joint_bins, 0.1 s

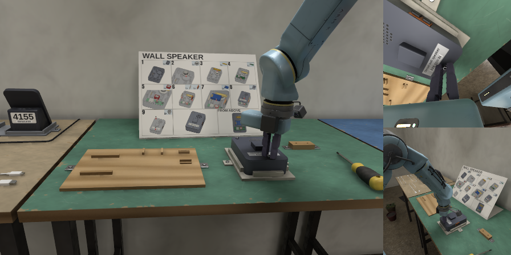R joints 28 32 20 114 -29 43 -126, 506 -99 862, -1 0 -100, -87 -49 1, 8. Torso joints 459. Base. Camera 79 264 1091, 89 -34 -31, -35 -94 3

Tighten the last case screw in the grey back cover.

119 127 117 128 138 126 165 20 128 128 128 128
